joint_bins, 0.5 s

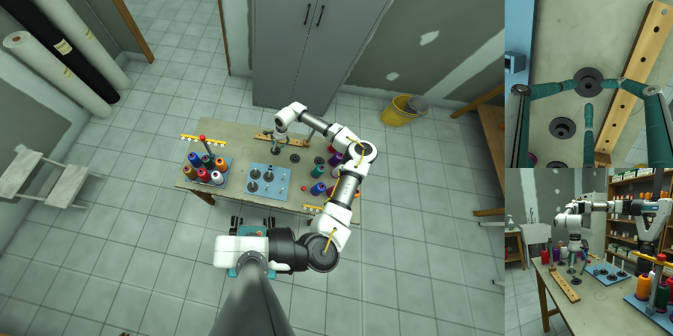R joints 95 35 -105 79 -87 77 -111, 600 -135 50, 0 0 -100, 91 -42 0, 43, tips 0 -28 199, 25 15 199, -24 14 199. Torso joints 333. Base. Camera 77 -5 1032, 36 2 -93, 3 -100 0

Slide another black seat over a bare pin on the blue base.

120 126 126 124 124 121 125 60 128 129 128 126 126 128 130 127 128 128 128 128 128
